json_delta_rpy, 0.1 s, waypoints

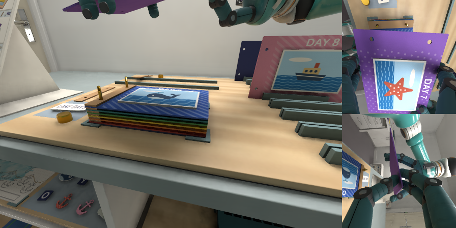R 441 24 980, -65 76 0, 0 1 100, 0, tips 0 -7 144, 12 6 146, -12 6 146. L 402 129 952, 13 -17 -98, 99 -7 15, 126, tips 0 73 146, 12 -70 147, -12 -70 147. Base. Head 13 25. Camera 180 21 897, 88 21 -42, 23 -97 0

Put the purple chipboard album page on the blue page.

{"right": {"position": {"x": -0.5, "y": -0.9, "z": -0.2}, "rotation": {"roll": 0.0, "pitch": -0.4, "yaw": 0.1}, "thumb": {"thumb_x": 0.0, "thumb_y": 16.1, "thumb_z": -9.0}, "index": {"index_x": 0.0, "index_y": -14.1, "index_z": -7.1}, "middle": {"middle_x": 0.0, "middle_y": -13.3, "middle_z": -7.0}}, "left": {"position": {"x": 0.3, "y": 0.0, "z": 0.6}, "grip": 0.87, "thumb": {"thumb_x": 0.0, "thumb_y": -11.0, "thumb_z": 4.0}, "index": {"index_x": 0.0, "index_y": 9.0, "index_z": 3.0}, "middle": {"middle_x": 0.0, "middle_y": 7.9, "middle_z": 2.7}}, "base": {"forward": 0.0, "left": -0.1, "turn_left": 0.0}, "head": {"pan": 0.2, "tilt": -0.1}}
